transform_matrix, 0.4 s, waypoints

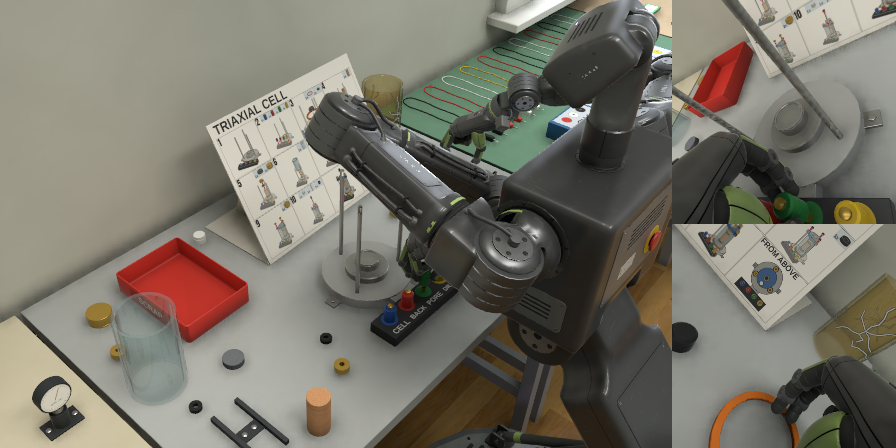R 445 -339 45, 2 0 -100, 94 34 2, 33, tips 15 23 124, 24 71 125, 6 71 126, -10 40 66, -21 39 60. L 259 51 67, 0 0 -100, -87 -50 0, 15, tips 14 -32 124, 24 -63 125, 6 -62 125, -10 -43 56, -22 -42 51. Base. Camera -288 909 965, 53 -59 -62, -74 -67 1
right matrix: -0.342 0.939 0.023 0.445 0.940 0.342 0.001 -0.339 -0.007 0.021 -1.000 0.045; gripper: 0.033; thumb: 0.015 0.023 0.124; index: 0.024 0.071 0.125; middle: 0.006 0.071 0.126; ring: -0.010 0.040 0.066; little: -0.021 0.039 0.060
left matrix: 0.501 -0.865 0.000 0.259 -0.865 -0.501 -0.004 0.051 0.004 0.002 -1.000 0.067; gripper: 0.015; thumb: 0.014 -0.032 0.124; index: 0.024 -0.063 0.125; middle: 0.006 -0.062 0.125; ring: -0.010 -0.043 0.056; little: -0.022 -0.042 0.051
base: 0.000 0.000 0.000

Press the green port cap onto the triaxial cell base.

right matrix: -0.345 0.938 0.023 0.445 0.939 0.345 0.005 -0.339 -0.004 0.023 -1.000 0.045; thumb: 0.015 0.022 0.125; index: 0.024 0.071 0.126; middle: 0.007 0.071 0.126; ring: -0.010 0.040 0.065
left matrix: 0.503 -0.865 0.002 0.259 -0.865 -0.503 0.005 0.051 -0.004 -0.004 -1.000 0.068; gripper: 0.000; thumb: 0.014 -0.039 0.122; index: 0.023 -0.059 0.124; middle: 0.006 -0.059 0.124; little: -0.021 -0.041 0.052
base: -0.001 0.000 0.000
